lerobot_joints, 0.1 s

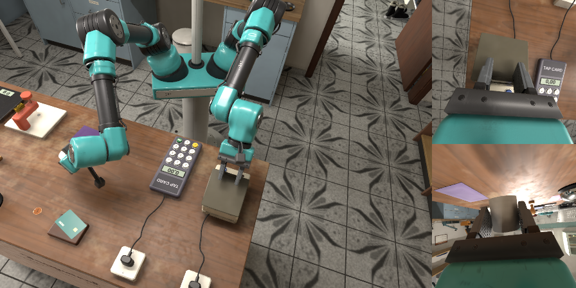R joints 6 46 76 -49 90 -37, 660 -480 92, -43 -48 -76, 77 -64 -2, 51. L joints -22 49 76 -28 27 11, 818 0 156, 55 -28 -79, -46 -89 0, 40. Camera 1217 -156 867, -59 15 -80, 16 99 7
{"right_j1.pos": 6.3, "right_j2.pos": 46.1, "right_j3.pos": 75.6, "right_j4.pos": -49.4, "right_j5.pos": 90.4, "right_j6.pos": -37.0, "right_grip.pos": 54, "left_j1.pos": -22.1, "left_j2.pos": 48.6, "left_j3.pos": 75.9, "left_j4.pos": -27.9, "left_j5.pos": 27.3, "left_j6.pos": 10.6, "left_grip.pos": 42}

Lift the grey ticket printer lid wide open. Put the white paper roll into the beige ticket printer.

{"right_j1.pos": 4.2, "right_j2.pos": 43.5, "right_j3.pos": 75.0, "right_j4.pos": -42.8, "right_j5.pos": 87.1, "right_j6.pos": -39.9, "right_grip.pos": 43, "left_j1.pos": -22.6, "left_j2.pos": 50.7, "left_j3.pos": 69.4, "left_j4.pos": -25.2, "left_j5.pos": 29.3, "left_j6.pos": 7.8, "left_grip.pos": 39}
